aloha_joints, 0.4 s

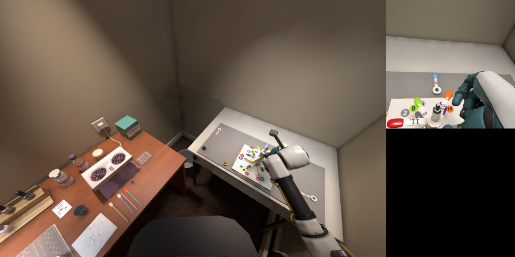R joints -5 34 118 4 -77 84, 444 -404 953, 37 21 -91, 48 -88 -1, 17, tips 17 25 106, 17 70 107, 6 44 73, -10 40 65, -21 39 58. Torso joints 411. Base. Camera 76 -6 1516, 70 -1 -71, -2 -100 0
[-0.091, 0.595, 2.056, 0.073, -1.347, 1.472, 0.18, 0.017, 0.025, 0.106, 0.017, 0.070, 0.107, 0.006, 0.044, 0.073, -0.010, 0.040, 0.065, -0.021, 0.039, 0.058, 0.411, 0.000, 0.000, 0.000]

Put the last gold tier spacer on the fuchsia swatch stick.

[-0.229, 0.492, 2.259, -0.015, -1.365, 1.220, 0.18, 0.017, 0.024, 0.106, 0.017, 0.069, 0.108, 0.006, 0.044, 0.074, -0.010, 0.040, 0.066, -0.021, 0.039, 0.059, 0.411, 0.000, 0.000, 0.000]
